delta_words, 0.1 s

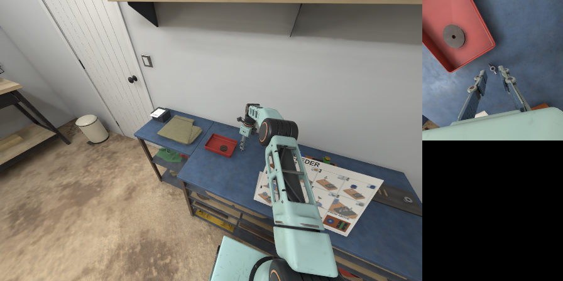R 224 705 654, 0 100 1, 64 -1 77, 34. Base. Camera 1544, 0 71 70, 100 0 0

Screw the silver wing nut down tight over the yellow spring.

R right 1 down 16 cw 1 B500500500
